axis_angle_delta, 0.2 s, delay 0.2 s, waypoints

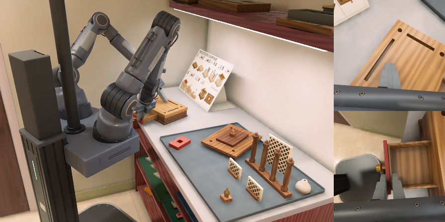R 328 -18 40, 6 40 -91, 99 -14 0, 11. L 530 -2 74, 21 -54 -82, -93 -37 0, 0. Base. Camera -566 -1025 707, 67 61 -42, 68 -73 1

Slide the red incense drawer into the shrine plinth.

right position: 1.3 -0.3 0.0; rotation: 0.10 -0.38 0.92 0.4; gripper: 0.0
left position: -0.1 0.0 -1.0; rotation: 0.65 0.74 0.17 0.3
base: 0.0 0.0 0.0
